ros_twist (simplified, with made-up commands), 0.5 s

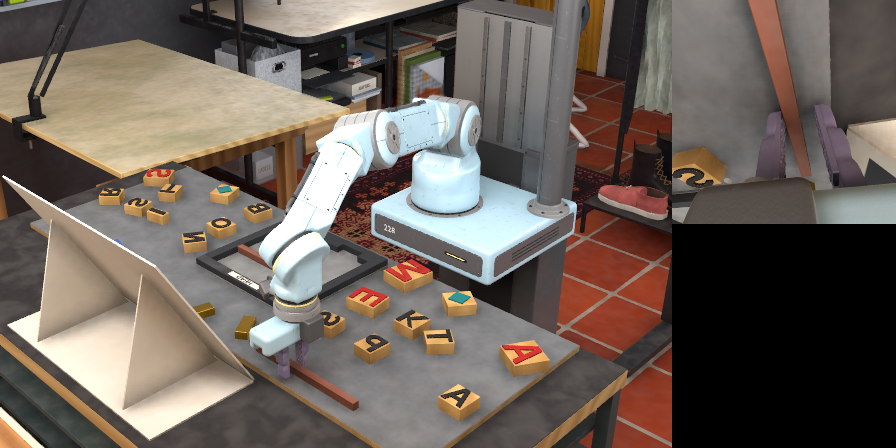R 728 256 29, 0 0 -100, 100 -1 0, 25. Base. Camera 1501 1130 855, -62 -64 -45, -71 70 -1

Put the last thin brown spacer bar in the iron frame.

twist: {linear: {x: 0.002, y: 0.001, z: -0.004}, angular: {x: 0.00, y: 0.00, z: 0.00}}
gripper: {position: 0.000}
cmd_vel: {linear: {x: 0.000, y: 0.000}, angular: {z: 0.000}}
